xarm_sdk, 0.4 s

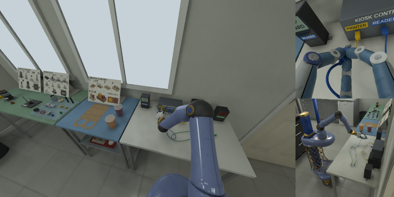R 675 190 119, 91 17 -38, -18 -67 -72, 5, tips 0 -8 146, 8 6 144, -9 10 145. Base. Camera 24 169 780, 77 16 -62, 20 -98 0
arm.set_servo_cartesian([674.6, 190.4, 118.8, -117.8, -35.6, -62.5])
arm.set_gripper_position(30)
arm.move_thumb(0.0, -7.9, 145.7)
arm.move_index(8.1, 6.3, 144.1)
arm.move_middle(-9.3, 9.8, 144.9)
base.move(0.0, 0.0, 0.0)

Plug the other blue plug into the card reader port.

arm.set_servo_cartesian([706.9, 284.1, 93.5, -108.4, -23.9, -62.6])
arm.set_gripper_position(0)
arm.move_thumb(0.0, 8.6, 135.6)
arm.move_index(-0.9, 1.1, 138.7)
arm.move_middle(6.4, -6.9, 132.4)
base.move(0.0, 0.1, 0.0)
